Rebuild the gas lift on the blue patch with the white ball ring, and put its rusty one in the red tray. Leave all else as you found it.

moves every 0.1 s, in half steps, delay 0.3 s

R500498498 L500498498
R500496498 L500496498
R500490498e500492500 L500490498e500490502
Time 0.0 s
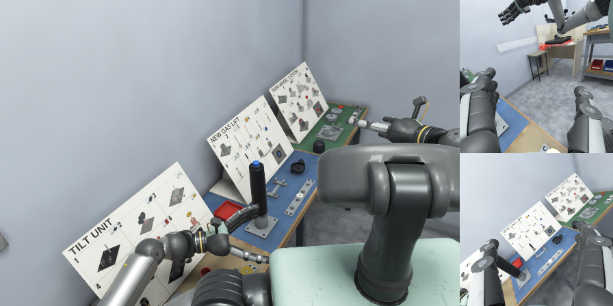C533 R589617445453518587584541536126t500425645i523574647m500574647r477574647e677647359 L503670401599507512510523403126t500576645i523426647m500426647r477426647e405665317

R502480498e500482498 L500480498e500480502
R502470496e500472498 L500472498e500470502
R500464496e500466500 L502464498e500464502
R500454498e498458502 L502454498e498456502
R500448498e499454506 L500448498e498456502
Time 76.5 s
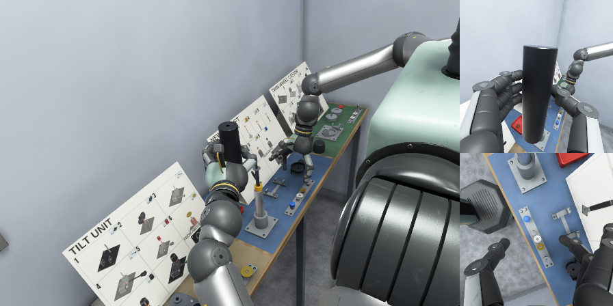C533 R543677475479597485442501582080t500446645i523602629m500544645r477601631e625578477 L491605410508500600600500492043t500531644i523472646m500471646r477471646e507645278

R510534503507500491500t500509491m500490498
R506528499507502491500t500509488m500494500
R502526498507502491500t500510489m500496500
R500526498507500491500t500509493
R500526498507500493500t500508497e470510501
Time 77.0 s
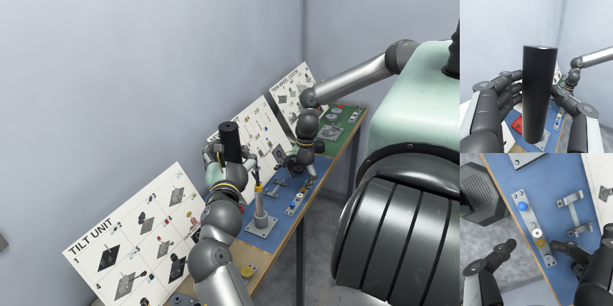C533 R547689478487599490442501582050t500459640i523602629m500527631r477601631e620582477 L491605410508500600600500492043t500531644i523472646m500471646r477471646e507645278

R502524498504500496500t500506499
R500518498502500498500t500499501m500499499
R502518498t500503501
R502516496t500503500
R502516496
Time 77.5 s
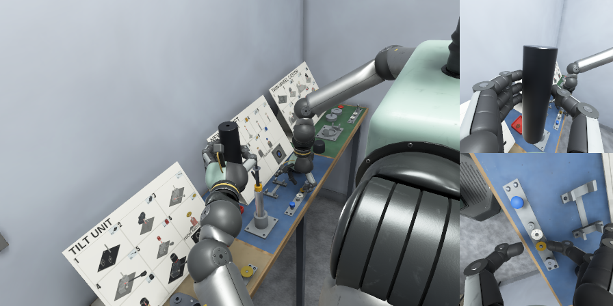C533 R547697479494600495443500582033t500472628i523602629m500523631r477601631e614585477 L491605410508500600600500492043t500531644i523472646m500471646r477471646e508644278

R500512498
hold
hold
R502498498
hold
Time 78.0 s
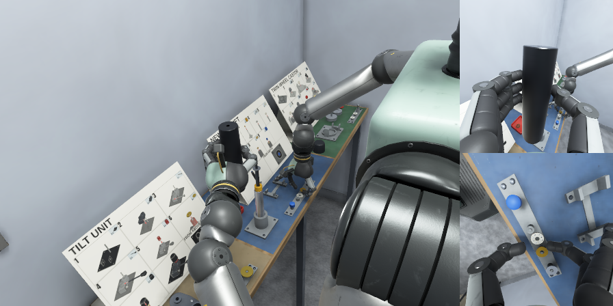C533 R547702479495600496443500582029t500475629i523602629m500522630r477601631e612588476 L491605410508500600600500492043t500531644i523472646m500471646r477471646e508644278

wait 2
R500506498
R500514500
R498520500
R498520500
R500518500
R502512498
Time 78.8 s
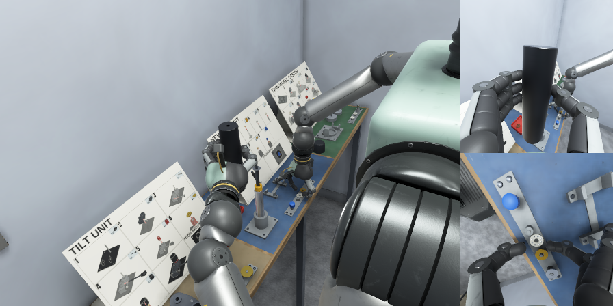C533 R547704479495600496443500582029t500475629i523602629m500522630r477601631e611589476 L491605410508500600600500492043t500531644i523472646m500471646r477471646e508644278

hold
hold
R500498498m500499500
Rt500504500m500496500
hold
Rt500504500m500496500
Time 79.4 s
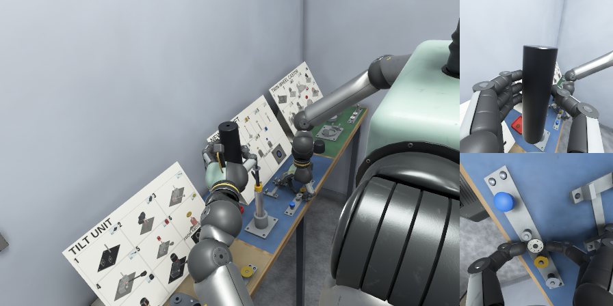C533 R547708479495600496443500582029t500475629i523602629m500522630r477601631e610591476 L491605410508500600600500492043t500531644i523472646m500471646r477471646e508644278

Rt500503500m500496500
Rt500503500m500496500
Rt500503500m500496500
Rt500499500m500499500r500501499
Rt500500499i500496503m500498499r500499501
